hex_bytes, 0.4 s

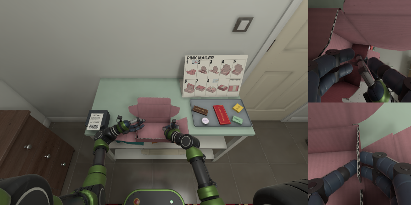R 102 848 419, 1 69 73, 100 0 -1, 0, tips 0 -7 144, 12 7 146, -12 6 146. L -73 800 420, 84 34 41, 31 -94 15, 18, tips 0 19 146, 12 -15 146, -12 -17 146. Base. Head 0 54. Camera 891, 0 82 58, 100 0 0

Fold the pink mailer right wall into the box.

800800800800800800FFF8008008008008008008008008008037FB801800800800D178008008008007D880D8007DB800800800800800800
